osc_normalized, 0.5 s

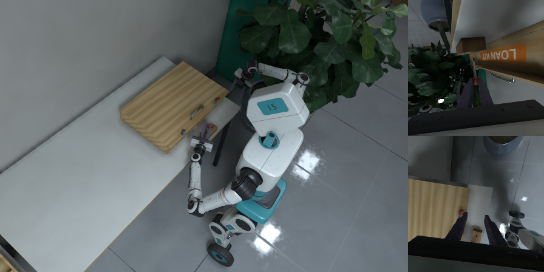R 431 -401 1022, 21 -1 -98, -98 5 -21, 50. L 451 -149 915, 31 -95 0, 95 31 0, 16. Base. Camera -17 987 2528, 22 -53 -82, -82 -55 13

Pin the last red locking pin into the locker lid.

[0.000, 0.000, 0.000, 0.000, 0.000, 0.000, 0.22, -0.012, 0.007, 0.050, 0.011, -0.056, -0.015, 1.00, 0.000, 0.000, 0.000]
